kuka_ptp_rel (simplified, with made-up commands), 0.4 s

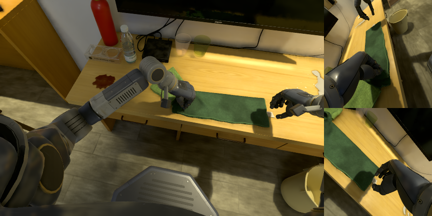R joints 77 37 -61 102 47 -81 -17, 470 -345 576, 0 0 -100, 97 26 0, 26, tips 15 26 125, 21 67 126, 4 67 125, -12 68 122, -27 70 110. L joints 30 41 -70 91 56 -71 -27, 453 -3 528, -1 0 -100, -32 95 0, 0, tips 14 -48 124, 21 -52 126, 4 -48 126, -13 -47 122, -28 -49 110. Torso joints 260. Camera 98 12 1104, 49 10 -87, 20 -98 0

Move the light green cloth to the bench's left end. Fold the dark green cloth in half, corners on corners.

L: PTP_REL {A1 -0.34, A2 1.50, A3 0.29, A4 -1.03, A5 4.53, A6 -1.64, A7 -6.27}
L: GRIP(1.6)
L: SET_thumb({thumb_x -4.8, thumb_y 44.1, thumb_z 16.8})
L: SET_index({index_x 2.0, index_y -24.1, index_z 8.3})
L: SET_middle({middle_x -0.9, middle_y -21.6, middle_z 4.9})
L: SET_ring({ring_x 0.0, ring_y -11.0, ring_z -0.1})
L: SET_little({little_x -0.1, little_y -13.2, little_z 0.0})
